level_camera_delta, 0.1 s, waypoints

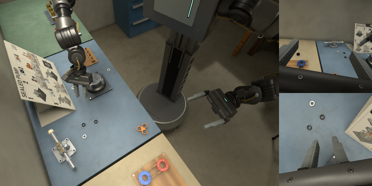R -283 721 443, -8 90 -43, -99 0 17, 28. L 223 564 274, -94 7 -33, -33 5 94, 110. Base. Camera 868, 1 84 54, 100 -1 0

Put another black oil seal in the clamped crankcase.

R497521456486502503500 L500500500 B499500500
